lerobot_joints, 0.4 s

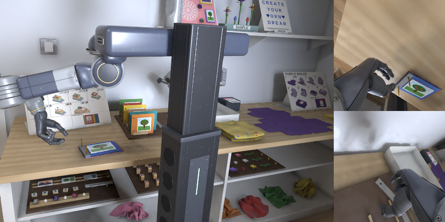R joints 49 73 -93 61 45 -76 86, 588 -431 47, -5 10 -99, 40 -91 -11, 44, tips 15 6 121, 15 85 120, 6 44 74, -10 40 66, -21 39 60. L joints 73 76 -102 83 100 -93 80, 358 300 74, -44 -78 -45, -2 -49 87, 14, tips 15 -33 125, 23 -61 125, 6 -61 125, -10 -40 66, -21 -40 59. Torso joints 582. Base. Camera -763 532 556, 79 -53 -30, -54 -84 6
{"right_j1.pos": 49.3, "right_j2.pos": 73.3, "right_j3.pos": -92.9, "right_j4.pos": 60.9, "right_j5.pos": 45.3, "right_j6.pos": -75.7, "right_j7.pos": 86.1, "right_grip.pos": 45, "right_thumb_x.pos": 15.1, "right_thumb_y.pos": 5.9, "right_thumb_z.pos": 121.2, "right_index_x.pos": 15.5, "right_index_y.pos": 85.4, "right_index_z.pos": 120.0, "right_middle_x.pos": 6.2, "right_middle_y.pos": 43.5, "right_middle_z.pos": 74.2, "right_ring_x.pos": -9.5, "right_ring_y.pos": 40.4, "right_ring_z.pos": 66.2, "right_little_x.pos": -21.5, "right_little_y.pos": 39.4, "right_little_z.pos": 59.8, "left_j1.pos": 72.6, "left_j2.pos": 76.0, "left_j3.pos": -101.5, "left_j4.pos": 82.6, "left_j5.pos": 100.3, "left_j6.pos": -93.0, "left_j7.pos": 80.2, "left_grip.pos": 14, "left_thumb_x.pos": 14.7, "left_thumb_y.pos": -32.5, "left_thumb_z.pos": 124.5, "left_index_x.pos": 23.5, "left_index_y.pos": -61.0, "left_index_z.pos": 125.0, "left_middle_x.pos": 6.3, "left_middle_y.pos": -61.5, "left_middle_z.pos": 125.1, "left_ring_x.pos": -9.6, "left_ring_y.pos": -40.3, "left_ring_z.pos": 65.5, "left_little_x.pos": -21.4, "left_little_y.pos": -39.6, "left_little_z.pos": 59.2, "t1.pos": 581.8, "forward.pos": 0.0, "left.pos": 0.0, "turn_left.pos": 0.0}

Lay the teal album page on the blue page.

{"right_j1.pos": 43.1, "right_j2.pos": 74.6, "right_j3.pos": -93.6, "right_j4.pos": 54.5, "right_j5.pos": 42.2, "right_j6.pos": -81.5, "right_j7.pos": 98.3, "right_grip.pos": 24, "right_thumb_x.pos": 16.7, "right_thumb_y.pos": 20.3, "right_thumb_z.pos": 106.7, "right_index_x.pos": 16.4, "right_index_y.pos": 73.3, "right_index_z.pos": 107.7, "right_middle_x.pos": 6.2, "right_middle_y.pos": 43.6, "right_middle_z.pos": 73.6, "right_ring_x.pos": -9.5, "right_ring_y.pos": 40.5, "right_ring_z.pos": 66.3, "right_little_x.pos": -21.4, "right_little_y.pos": 39.4, "right_little_z.pos": 59.8, "left_j1.pos": 76.3, "left_j2.pos": 70.6, "left_j3.pos": -98.7, "left_j4.pos": 95.3, "left_j5.pos": 94.3, "left_j6.pos": -79.4, "left_j7.pos": 75.5, "left_grip.pos": 18, "left_thumb_x.pos": 14.8, "left_thumb_y.pos": -30.3, "left_thumb_z.pos": 124.5, "left_index_x.pos": 23.5, "left_index_y.pos": -62.6, "left_index_z.pos": 125.0, "left_middle_x.pos": 6.2, "left_middle_y.pos": -63.1, "left_middle_z.pos": 125.2, "left_ring_x.pos": -9.6, "left_ring_y.pos": -40.4, "left_ring_z.pos": 65.7, "left_little_x.pos": -21.1, "left_little_y.pos": -39.5, "left_little_z.pos": 58.6, "t1.pos": 581.1, "forward.pos": -0.1, "left.pos": 0.0, "turn_left.pos": 0.0}
